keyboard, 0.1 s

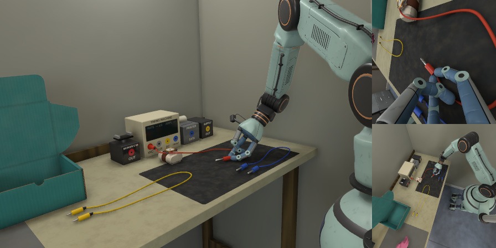R 140 375 1006, -66 71 -25, 66 71 25, 16, tips 0 28 102, 9 4 144, -9 4 144. Base. Camera 391, -1 24 97, 100 5 0

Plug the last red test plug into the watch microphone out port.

> r7 x15
